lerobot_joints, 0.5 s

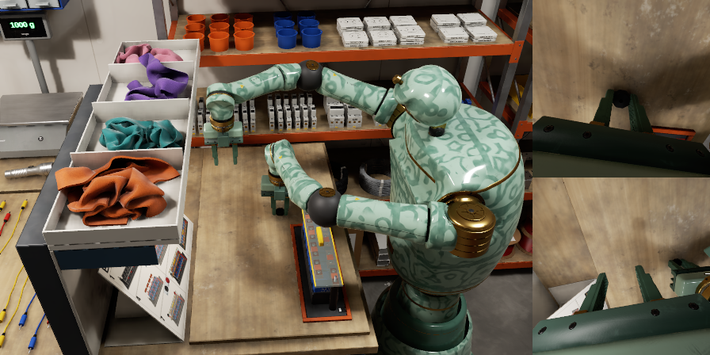R joints 120 24 -112 60 -102 108 -93, 624 -219 179, 0 0 -100, -100 -1 0, 46. L joints 98 -16 -97 62 122 -100 12, 466 -144 34, 0 0 -100, -99 10 0, 25. Torso joints 274. Base. Camera 558 1042 1077, -3 -79 -61, -100 6 -2
{"right_j1.pos": 120.3, "right_j2.pos": 24.4, "right_j3.pos": -111.5, "right_j4.pos": 59.5, "right_j5.pos": -102.0, "right_j6.pos": 107.7, "right_j7.pos": -93.4, "right_grip.pos": 41, "left_j1.pos": 97.7, "left_j2.pos": -15.7, "left_j3.pos": -97.1, "left_j4.pos": 61.8, "left_j5.pos": 121.7, "left_j6.pos": -100.1, "left_j7.pos": 12.4, "left_grip.pos": 23, "t1.pos": 273.9, "forward.pos": 0.0, "left.pos": 0.0, "turn_left.pos": 0.0}

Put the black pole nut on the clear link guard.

{"right_j1.pos": 120.3, "right_j2.pos": 24.4, "right_j3.pos": -111.5, "right_j4.pos": 59.5, "right_j5.pos": -102.0, "right_j6.pos": 107.7, "right_j7.pos": -93.3, "right_grip.pos": 41, "left_j1.pos": 99.7, "left_j2.pos": -13.9, "left_j3.pos": -96.4, "left_j4.pos": 64.0, "left_j5.pos": 123.7, "left_j6.pos": -101.4, "left_j7.pos": 14.7, "left_grip.pos": 16, "t1.pos": 273.9, "forward.pos": 0.1, "left.pos": -0.1, "turn_left.pos": 0.0}
